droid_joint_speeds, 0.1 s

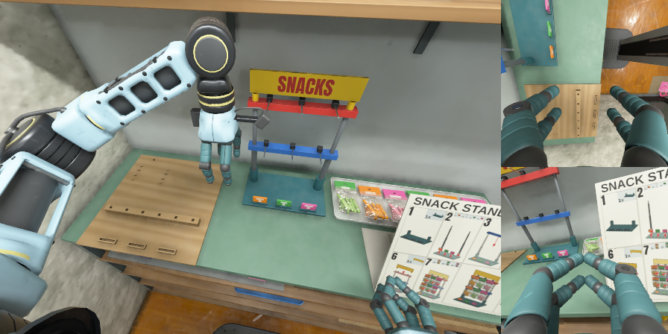R joints -4 88 -86 140 96 78 48, 286 -264 155, 97 9 -21, 6 -98 -18, 0, tips 18 -8 130, 19 7 130, -19 7 130, -19 -7 130. L joints 82 35 -62 106 95 -115 73, 416 124 337, -8 -2 -100, -100 -2 8, 70, tips 19 43 131, 19 -43 131, -19 -43 131, -19 43 131. Torso joints 781. Base. Head 10 48. Camera 130 17 660, 66 11 -74, 17 -98 0

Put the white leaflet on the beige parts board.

[0.00, 0.00, 0.00, 0.00, 0.00, 0.00, 0.00, 1.00, 0.000, 0.044, -0.025, 0.000, -0.066, -0.035, 0.000, -0.068, -0.042, 0.000, 0.062, -0.035, 0.00, 0.00, 0.00, 0.00, 0.00, 0.00, 0.00, 0.37, 0.000, 0.000, 0.000, 0.000, 0.000, 0.000, 0.000, 0.000, 0.000, 0.000, 0.000, 0.000, 0.000, -0.001, -0.121, -0.05, 0.00, 0.00]
